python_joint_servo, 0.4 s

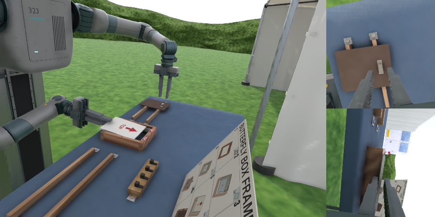R joints -5 9 -82 115 -87 -83 165, 342 54 43, 100 -1 -8, 8 0 100, 14. L joints 75 74 -89 121 80 -81 -45, 462 422 84, 0 0 -100, 100 -5 0, 31. Torso joints 657. Base. Camera 769 -613 434, -26 89 -37, 94 32 10
right.servo_j([-0.091, 0.161, -1.437, 2.000, -1.526, -1.455, 2.873])
right.gripper.move(0.014)
left.servo_j([1.317, 1.298, -1.548, 2.115, 1.392, -1.417, -0.790])
left.gripper.move(0.031)
torso.move(0.657)
base.move(0.000, 0.000, 0.000)

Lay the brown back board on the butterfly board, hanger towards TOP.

right.servo_j([-0.112, 0.164, -1.466, 2.010, -1.557, -1.475, 2.870])
left.servo_j([1.258, 1.280, -1.575, 2.086, 1.336, -1.352, -0.796])
